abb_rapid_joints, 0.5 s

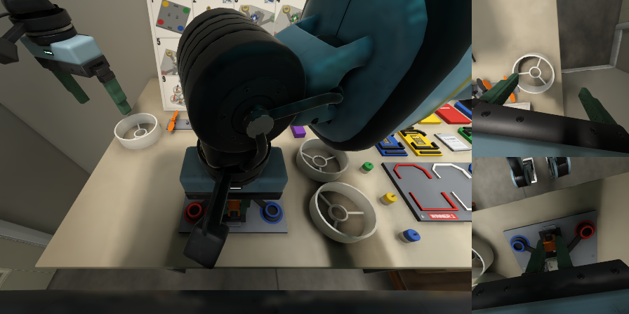R joints 140 13 -84 120 -73 90 -72, 337 3 50, -1 1 -100, 0 100 1, 19. L joints 148 48 -98 92 106 -99 24, 550 291 101, 0 0 -100, 34 94 0, 110. Torso joints 274. Base. Head 0 52. Camera 229 0 318, 62 0 -79, 0 -100 0
T_ROB_R: MoveAbsJ [139.9,13.3,-84.3,120.3,-73.0,89.9,-72.4], vmax, fine, tool0;
T_ROB_R: g_MoveTo 18.7;
T_ROB_L: MoveAbsJ [148.4,48.2,-97.8,91.8,105.9,-98.9,24.2], vmax, fine, tool0;
T_ROB_L: g_MoveTo 109.8;
Set_torso [274.5];
Set_base [0.0,0.0,0.0];
Set_head [0.1,51.9];

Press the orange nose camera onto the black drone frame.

T_ROB_R: MoveAbsJ [139.1,13.2,-85.1,120.3,-74.1,89.5,-72.5], vmax, fine, tool0;
T_ROB_R: g_MoveTo 0.0;
